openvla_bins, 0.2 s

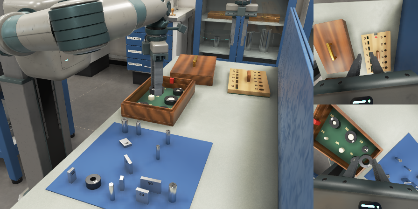R -1 -55 938, 0 89 45, 20 44 -88, 48. L 362 -279 1253, 0 89 45, 97 12 -23, 32. Base. Camera 484, 0 -89 -45

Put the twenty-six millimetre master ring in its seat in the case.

122 110 161 128 132 130 76 128 128 128 128 128 128 63 128 128 128
